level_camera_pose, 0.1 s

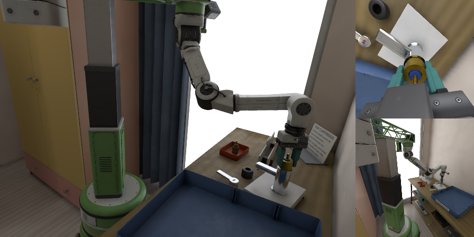R 438 418 734, 0 100 0, 100 0 1, 44. Base. Camera 582, 2 34 94, 100 -5 0
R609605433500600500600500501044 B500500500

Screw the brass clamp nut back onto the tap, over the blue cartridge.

R610605433500600500589500455035
